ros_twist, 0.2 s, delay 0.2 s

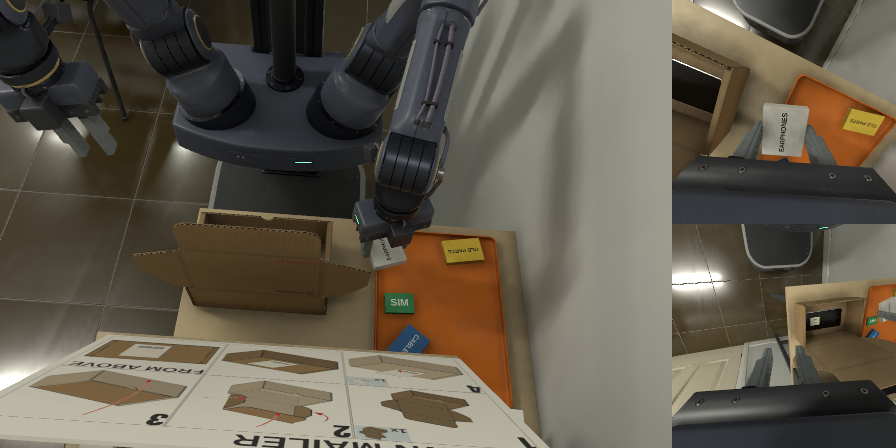R 451 -203 284, 5 23 -97, -1 97 23, 31. L 470 215 96, 0 0 -100, -33 95 0, 54. Base. Camera 896 111 890, -50 3 -87, -5 100 6

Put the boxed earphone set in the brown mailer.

right_twist: {linear: {x: 0.000, y: -0.002, z: 0.000}, angular: {x: 0.00, y: 0.00, z: 0.00}}
right_gripper: {position: 0.031}
left_twist: {linear: {x: 0.025, y: -0.243, z: 0.012}, angular: {x: 0.02, y: 0.01, z: -0.33}}
left_gripper: {position: 0.042}
cmd_vel: {linear: {x: 0.000, y: 0.000}, angular: {z: 0.00}}
